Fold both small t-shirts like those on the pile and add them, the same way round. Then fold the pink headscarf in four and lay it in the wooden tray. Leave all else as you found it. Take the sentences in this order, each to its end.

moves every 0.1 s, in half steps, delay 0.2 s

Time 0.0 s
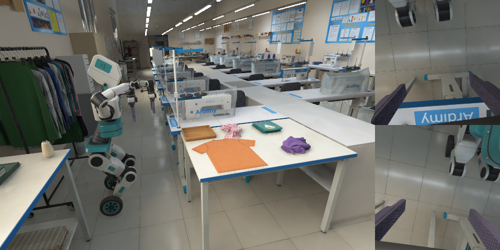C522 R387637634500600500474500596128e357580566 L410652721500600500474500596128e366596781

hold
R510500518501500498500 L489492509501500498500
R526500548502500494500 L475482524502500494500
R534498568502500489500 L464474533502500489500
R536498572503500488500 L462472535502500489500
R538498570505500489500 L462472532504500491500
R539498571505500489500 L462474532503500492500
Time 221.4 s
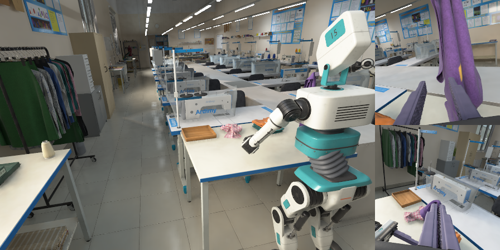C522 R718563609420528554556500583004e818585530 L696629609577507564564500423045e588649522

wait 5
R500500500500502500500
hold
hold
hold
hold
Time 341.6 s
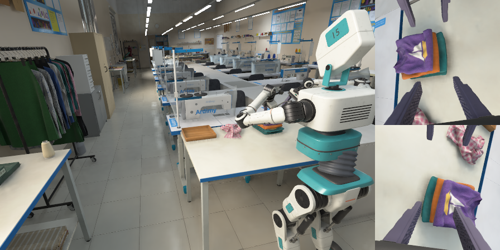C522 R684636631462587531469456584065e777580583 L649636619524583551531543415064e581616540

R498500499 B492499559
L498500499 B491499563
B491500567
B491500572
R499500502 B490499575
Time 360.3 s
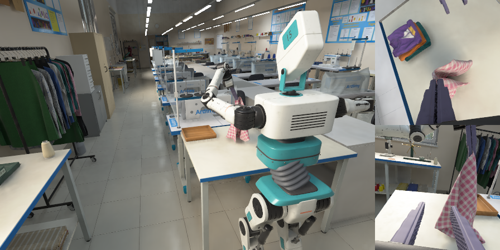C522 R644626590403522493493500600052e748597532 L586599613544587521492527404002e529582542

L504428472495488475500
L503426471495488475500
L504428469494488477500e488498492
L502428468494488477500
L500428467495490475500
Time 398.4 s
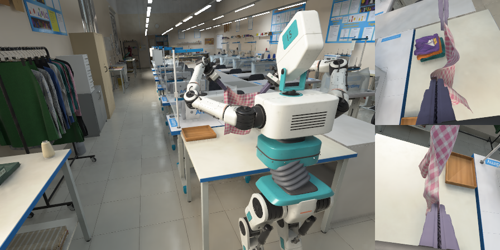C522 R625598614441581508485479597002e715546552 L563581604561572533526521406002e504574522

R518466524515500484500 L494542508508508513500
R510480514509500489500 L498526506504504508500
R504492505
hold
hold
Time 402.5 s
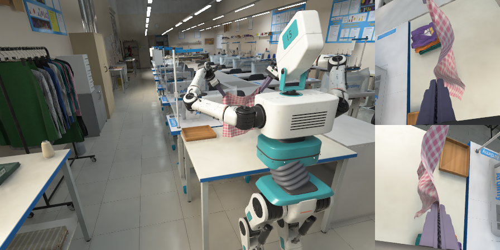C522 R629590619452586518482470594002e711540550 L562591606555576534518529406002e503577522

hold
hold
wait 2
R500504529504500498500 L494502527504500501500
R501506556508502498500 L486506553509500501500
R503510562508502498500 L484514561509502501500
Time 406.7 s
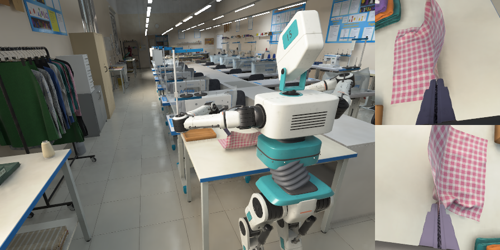C522 R640653585466593511482482597002e729565552 L566653571551582525518518403002e489598493

R510524452492500497500 L509524451491500499500
R510522452494500498500 L508522452491500499500
R509520453494500498500 L509520453494500498500
R508518452492500497500 L509518453494500498500
R508516452492500497500 L509514453491500499500
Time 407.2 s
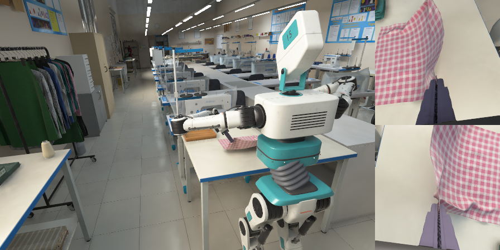C522 R643659573468595506482488598002e733570551 L568659559552583520518512402002e487598486

R508514455492500497500e511522495 L508514455491502499500
R509512458492500497500 L507512457491500499500
R508510459491500499500 L508510459491500499500
R505506474 L504506476
L500502493
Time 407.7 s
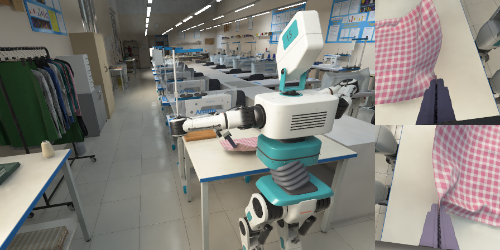C522 R645663559470596499482496598002e735574549 L571663545553584514519504402002e486597480

hold
hold
hold
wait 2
R500494514501502498500 L498494518502502501500
R502488530502504497500 L496488536502504504500
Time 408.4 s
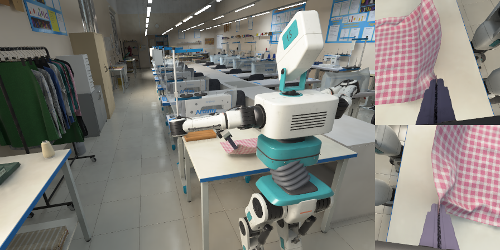C522 R646664557470596497482497598002e736575549 L571664543553584512518503402002e486597479

R503486535503504495500 L496486543501504506500
R503486535503504495500 L495488540500504507500
R502486537503504495500 L494488542501504506500e510500543
R502490537502504497500 L494490542501504506500
R502490537502502497500 L494490542501502506500
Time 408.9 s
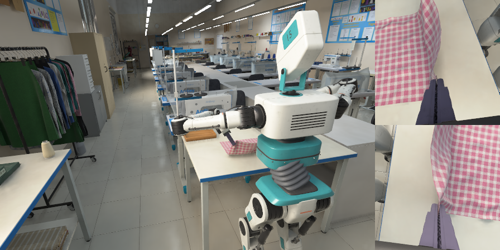C522 R646661565474597500485496599002e734573550 L570661552550586511514505401002e487599487

R501490539501502496500 L496490543499500504500
R500490540501500496500 L494490542499498504500
R501492539501500496500 L494492542501498506500
R501494539501500496500e482488512 L496494543501500506500
R501496542501500496500 L495496544498500506500
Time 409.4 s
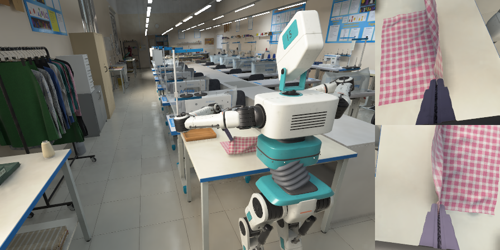C522 R646658575477597502486495599002e731571553 L569658563547588511513505401002e490599497

R500500543 L495500544
R500504543501500498500 L494504542498500503500
R497506544499500497500 L494506542
R497508544499502497500 L495508544499500504500
R497510544499502497500 L493510543
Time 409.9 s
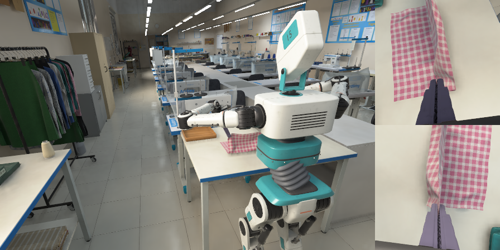C522 R647658586480598502486496599002e726570556 L567658575543590509513504401002e495600507

R499512542499500497500 L495512540498500503500
R498512539 L495514540
R496516538498500499500 L495516537499498502500
R497520537 L494520534
R497524534498500499500 L496524536498500499500
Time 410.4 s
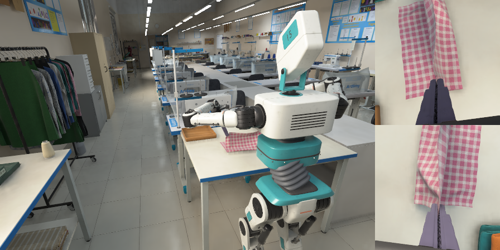C522 R646661599483599500486498599002e719572561 L565661588541591508513502401002e501601516

R495528533 L497528534497500501500
R496530531499500502500 L496528531497500501500
R497518519 L498518518
R500506507500500500500e491494503 L498506506
Re494490501
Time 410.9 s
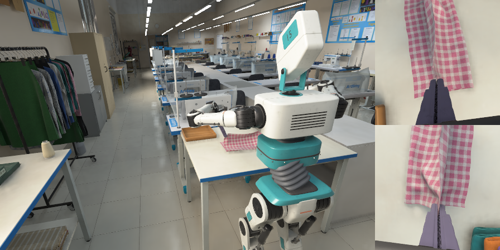C522 R645668607483599498486500599002e713577565 L564667596541591505513500401002e507604523

R500498500
L500500500
hold
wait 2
R500508512 L500508507
R497516522 L497516515500498500500
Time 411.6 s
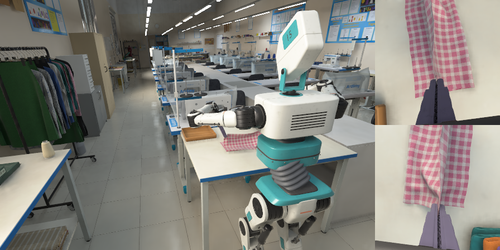C522 R645668608483599498486500599002e711577566 L564668597541591506513500401002e507604524

R498522525500498500500 L498522518
R497522522 L496522517500498500500
R497520522500498500500 L498522518500498500500
R498522521 L498522518
R498524518 L497524515502498501500
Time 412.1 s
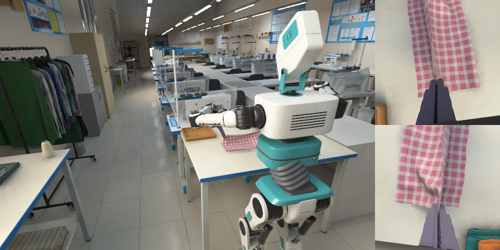C522 R644672613483599498485500599002e708580568 L563672600541591506514500401002e510606526

R496524517 L497524515
R496524517 L497526515500498500500
R497528515 L498526513
R498528513 L498528513
R498526511 L500526512
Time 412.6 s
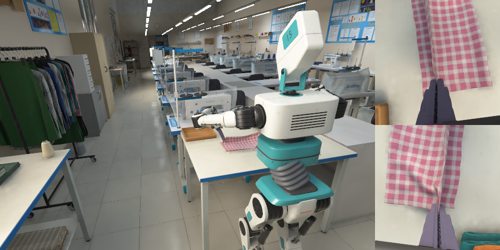C522 R643679618483599497485500599002e703585569 L563679605541591507516500401002e514609528

R500516507 L498516506
hold
L500500500
hold
R500500500500498500500
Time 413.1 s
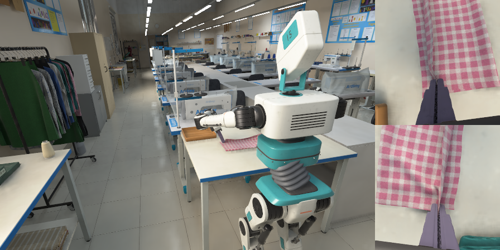C522 R643684621483599497485500599002e700589570 L562684607541591507516500401002e517611530

hold
hold
hold
hold
R502502501493500500500 L499500502492500497500
R500502500486500500500 L499500502484500495500
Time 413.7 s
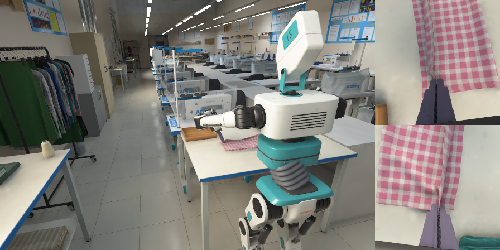C522 R643684621483599497484500599002e700589570 L562684607540591507516500401002e517611530

R499502502483500501500 L499502502483500493500
R500500500482500502500 L500502500483500493500
R501500498482500502500 L500500500484500492500
R501500498483500501505 L501498498486498493505
R498500499 L501500498
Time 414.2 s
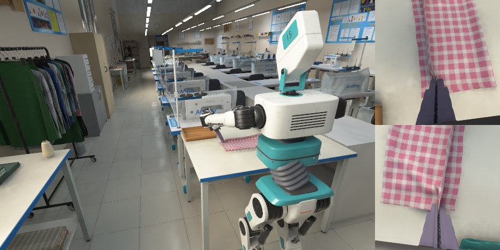C522 R643684621482597483484514598002e693593571 L562684607546589494516486402002e526610536

R497500501500500500507 L500500500500500500507
L499500502
R502502504503500499505 L499502502502500501511
L501502503
R499500504504500501500 L498502503504500501500
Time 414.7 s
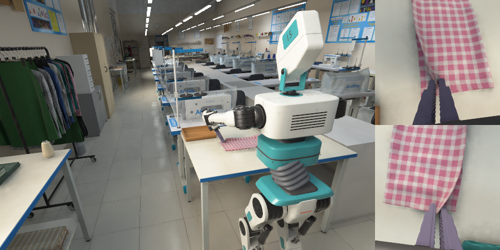C522 R643684620482596478484519597013e688596572 L562684607548587491516481403013e533609540

R497500515515500503500 L497500515515500503500
R496500524525500502504 L495500526524500507504
R495498533529500503500 L495500533529500507500
R494496539531500504500 L495498537529500507500
R495494533528500504500 L495494533529500507500
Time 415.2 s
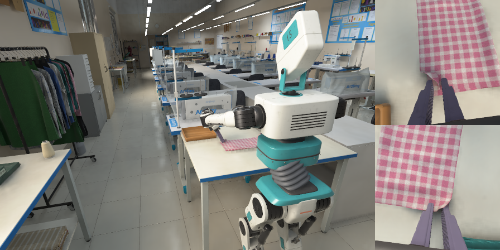C522 R642685625481598492483505598017e693593571 L562685611545589503516495401017e526610536

R496490521524500504507 L499488523526500508507
R495470511519500503500 L501470513520498506500e464486481
R495450504515500503504 L503450507514498504504e467474485
R494428501513500502500e524448492 L503430502511500505500
R494422498509500501500e521446490 L507422500509500504500
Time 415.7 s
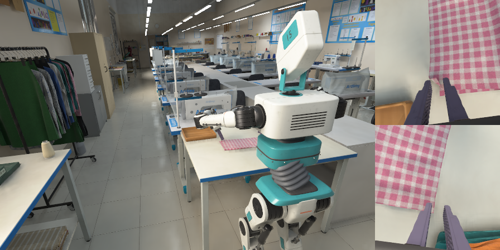C522 R641680631478596514484482597028e702588570 L561680618539589524516519403028e517609530

R494448498504500501500 L506448499
L500484500
R500502500500500500500 L499502502
L502500501500500500500
hold
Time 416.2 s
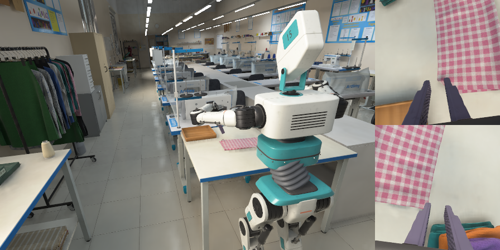C522 R640667631477595520484476596028e706578568 L562667618536589529516524404028e512603528

hold
hold
hold
R489502488499512504500 L512502500501514506500
R478504476501526510500 L523506501502526511500
R474506471502532511500 L529506500504530512500
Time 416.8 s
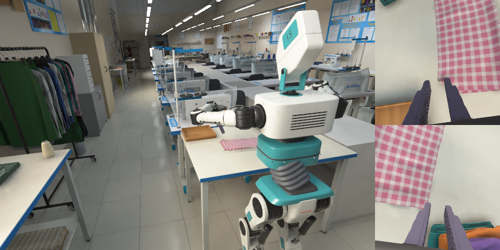C522 R640667631477595521484475596028e707578568 L562667618536589529516524404028e512603528

R472506470501532510503 L529506500504530512503
R471504471501530510500 L528504502502530511500
R474504471501530510500 L528504502501530513500
R474504471501530513500 L529506500503530514500
R474504471501532513500 L527506499504530512500
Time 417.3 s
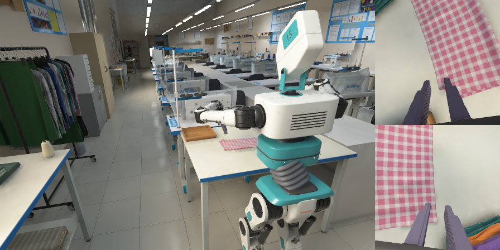C522 R633668623475593528513474596028e707575567 L569668618534592521487527405028e519602534

R475506472501532510500e486490503 L526504500504530512500
R475506472501532510500 L528504502501532513500
R477506470501532510500 L527506503501530513500
R477506470500530512500 L528506502504530512500
R474506471500530512500 L526506500504530512500
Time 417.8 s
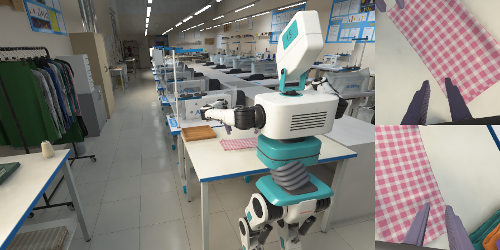C522 R626670615475590537543476587031e704573568 L577670618528595514456526414031e528601540

R474504471501532510503 L527504503504530512503
R477506470501532510500 L527506503504530512500
R475506472502532511500e470516509 L526506500501530513500
R475506472502530511500 L526504500501530513500
R475504472501530510500 L527504503504530512500
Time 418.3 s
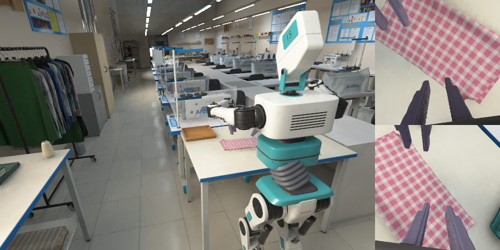C522 R620671608479587544567480572032e700578570 L584671619521597511433522429031e538599544

R477504470500532512500 L527506503504530512500
R477506470501532510500 L527504503504530512500
R477506470501530510500 L527504503504530512500
R477506470502530511500 L524506504503528514500
R477506470502530511500 L527506503501528513500
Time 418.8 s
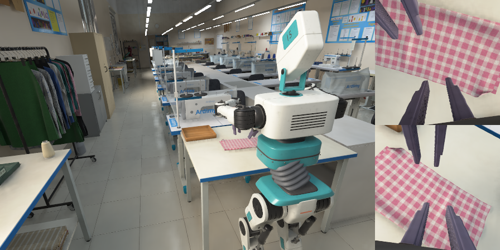C522 R613673599485585551588488546034e691583572 L592673619511599508412514455034e550598548

R478506469501532510503e456520502 L527504503502530511503
R477506470501532510500e452520500 L527504503504530512500
R478506471501528510500e456522497 L524504504504528512500
R488504482501516506500 L515502503503518507500
R496500495
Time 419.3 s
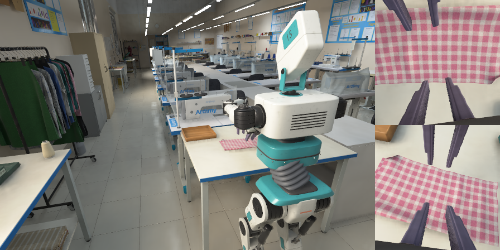C522 R606674591492583555598498518034e679590572 L599674620501600509402503483036e563597549

R498500499500500500500 L499500502500500500500
hold
hold
hold
R501514498500502500500 L501516496
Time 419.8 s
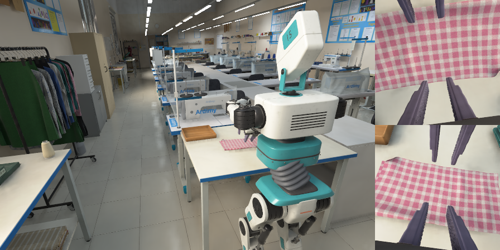C522 R604674588494582556599500510037e675592572 L601674621499600510400500491037e566597549

R501530498 L503530492
R502536497 L504534491
R501530496 L503530492
R499518497 L502520497
R500506500
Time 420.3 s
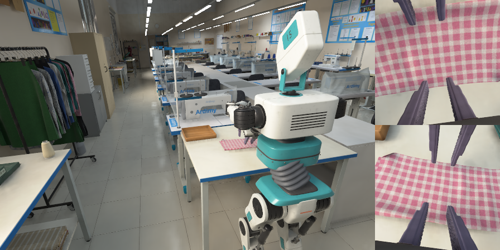C522 R605680588495582556600500509037e674595572 L602680619499600510400500490037e566600548

hold
hold
R500502500 L498502499
R500512500500502500500 L498514499
R500522500 L500524500
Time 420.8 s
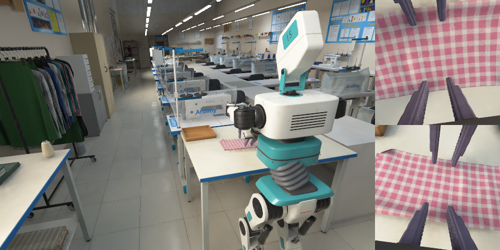C522 R605682588495582556600500510037e674597572 L602682619499600510400500490037e566601548

R500518500 L502518501
R500506500500500500497
hold
R500502500 L501500498
R500504500 L500502500
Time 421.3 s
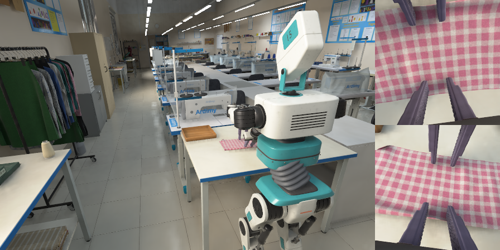C522 R605685588495582556600500509037e673599571 L602686619499600510400500490037e567603548

L500504500
R500502500
R500504500500500500496 L500502500500500500495
R500506500 L500504500
R500506500 L500504500
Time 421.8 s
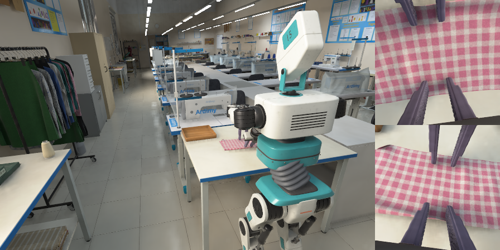C522 R605686588495582556600500509034e673600571 L602686619499600510400500490037e567603547

R501506498 L500504500
R501508498498500499495 L500504500500500500495
hold
R501506498497500501496 L500504500500500500496
L500506500
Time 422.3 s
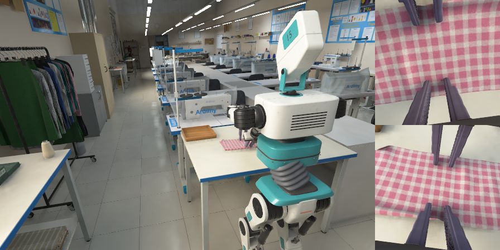C522 R605686588495582557600500509025e673600571 L602687619499600510400500490027e568604547

R503506499498500499495 L501506503500500500492
L499508502
L500508500500500500503
R500508500 L500506500
R500508500500500500495 L500506500500500500497
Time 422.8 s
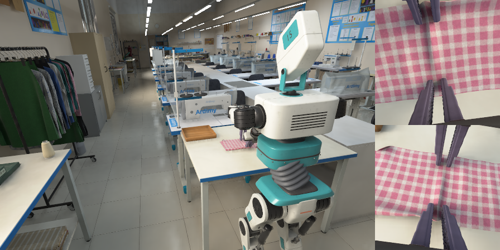C522 R605686588495582556600500509017e673600571 L602688619499600510400500490015e569604547

hold
L497508501
R503506499
L497506501500500500493
R503508499
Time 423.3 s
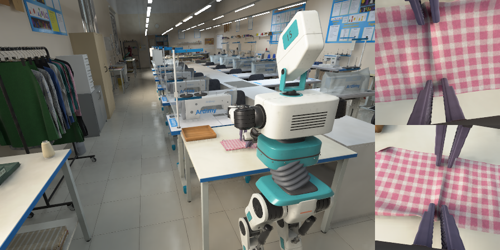C522 R605686588495582557600500509012e673600571 L602688619499599510400500491018e568604547

R501508498498500499497 L499508502500500500497
R503506499498500499505
hold
R503508499 L500506500
hold
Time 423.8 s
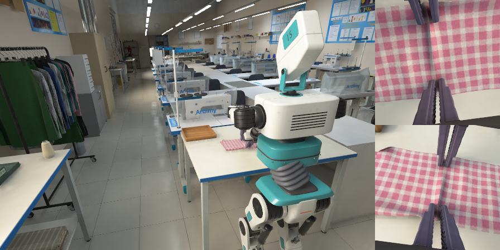C522 R605686588495582557600500509012e673600571 L602688619499599510400500491007e569604547

hold
R501508498497500501505 L499506502500500500497
hold
R502506497
hold
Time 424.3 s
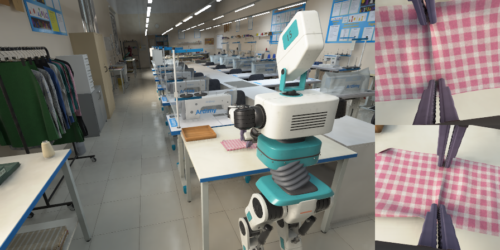C522 R605686588495582557600500509004e673600571 L602688619499599510400500491007e568604547

R501508498 L497508501500498500507
hold
L497506501500500500500
hold
R501506498498500499490 L499506502500500500495
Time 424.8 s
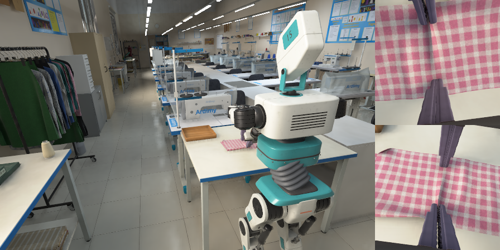C522 R605686588494582557600501509004e674600571 L602688619499599510400500490000e569604547

hold
hold
R501508498
hold
hold
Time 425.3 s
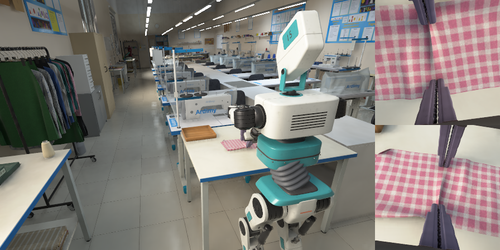C522 R605686588495582557600500509002e673600571 L602688619499600510400500491004e569604547

L497508501
R502506497
L497506501
R501508498
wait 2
R501500498 L497496501
R501494498 L497486501500500500522
R501488498498500499500 L499480502
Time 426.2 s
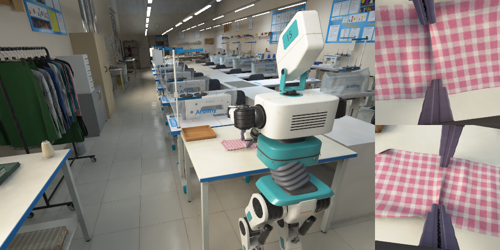C522 R605686588495582557600500509002e673600571 L602687618499600510400500491000e568604547

R500486500 L500480500500500500540
R502486501 L501486498500500500540
R502488501 L500492500500500500540
hold
hold
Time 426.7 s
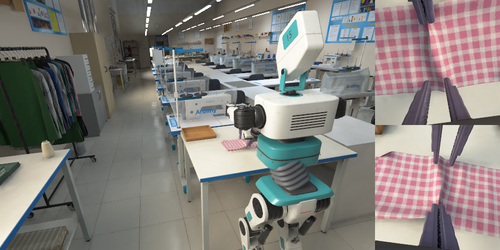C522 R605683587495583556600500509002e674599571 L602683619499599510400500491039e566602548

hold
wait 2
L499506494496498499500
L497512491491498499500
L498510492
hold
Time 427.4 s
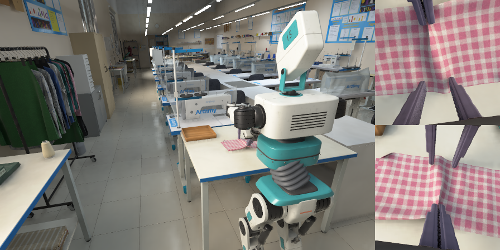C522 R605683588495583556600500509002e674598571 L602683618499600509400500490046e566602548

hold
L499500502
hold
hold
L500502500
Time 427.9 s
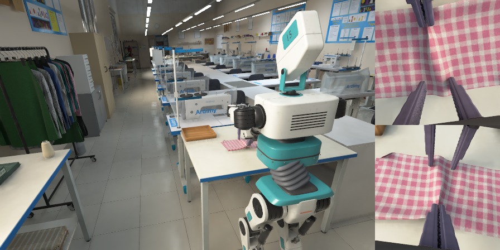C522 R605683587495583556600500509002e674598571 L601685617499600506400500490046e568602548

L500512500
L500520500
L500518500
L500512500
L500510500
L500510500
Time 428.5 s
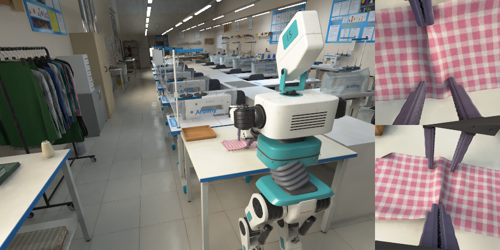C522 R605683588495583556600500509002e674598571 L601687617499600506401500490046e570604547

hold
L500510500500500500492
L500508500
hold
hold
hold
